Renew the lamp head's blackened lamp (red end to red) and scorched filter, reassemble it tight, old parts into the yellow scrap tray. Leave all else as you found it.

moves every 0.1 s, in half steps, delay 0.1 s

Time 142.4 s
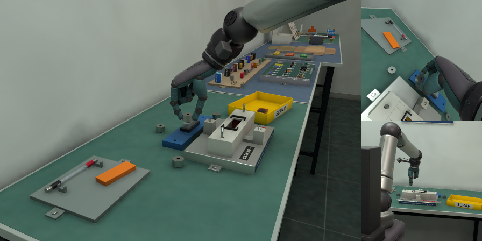C521 R498564421500600499403500526009t515529624i515563625m507545563r490543556l478542551e584478364

R411566502502530502500
R437572501502522500500
R462568501502514500500
R484552503
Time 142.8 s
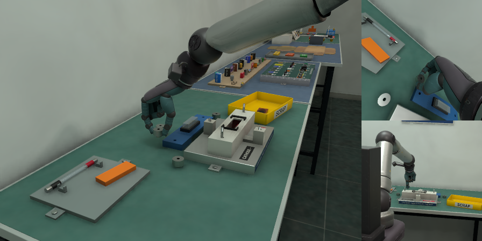C521 R483576422501600500409501542009t515529624i515563625m507545563r490543556l478542551e571489362

R496534503500502502500t501512497i502487496
Rt500507499i501492498
hold
Rt501508498
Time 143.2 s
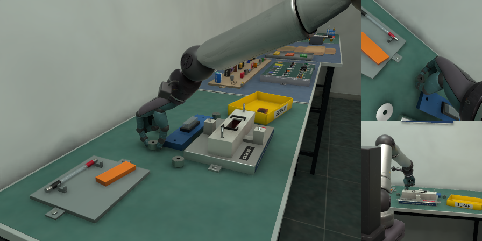C521 R481582422500600500410500543010t515529624i515563625m507545563r490543556l478542551e570491363

Ri501492498
hold
hold
hold
